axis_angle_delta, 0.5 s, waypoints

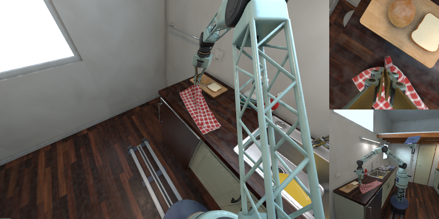R 963 254 286, 1 1 -100, -22 -97 -1, 2. Base. Head 19 48. Camera 54 235 908, 63 22 -75, 32 -95 0

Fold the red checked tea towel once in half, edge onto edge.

position: -3.7 5.0 -2.8; rotation: -0.73 0.68 -0.08 0.8; gripper: 0.1
base: 0.0 0.0 0.0
